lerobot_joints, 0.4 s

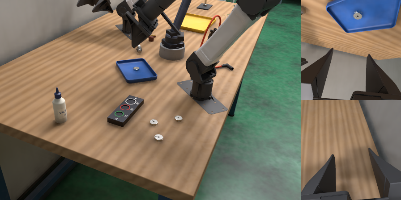R joints -40 -53 153 58 44 111, 263 -271 138, 67 39 -64, 58 -81 12, 75. L joints 71 -31 136 37 110 25, 183 75 115, 52 -43 -74, 63 78 -2, 75. Camera 580 951 502, -39 -74 -54, -90 43 5
{"right_j1.pos": -39.8, "right_j2.pos": -52.9, "right_j3.pos": 152.9, "right_j4.pos": 57.5, "right_j5.pos": 43.5, "right_j6.pos": 111.2, "right_grip.pos": 100, "left_j1.pos": 70.7, "left_j2.pos": -31.3, "left_j3.pos": 135.7, "left_j4.pos": 37.4, "left_j5.pos": 110.3, "left_j6.pos": 25.3, "left_grip.pos": 100}

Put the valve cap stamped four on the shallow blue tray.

{"right_j1.pos": -39.8, "right_j2.pos": -52.9, "right_j3.pos": 152.9, "right_j4.pos": 57.5, "right_j5.pos": 43.5, "right_j6.pos": 111.2, "right_grip.pos": 100, "left_j1.pos": 70.7, "left_j2.pos": -31.5, "left_j3.pos": 135.4, "left_j4.pos": 37.9, "left_j5.pos": 110.3, "left_j6.pos": 25.6, "left_grip.pos": 100}
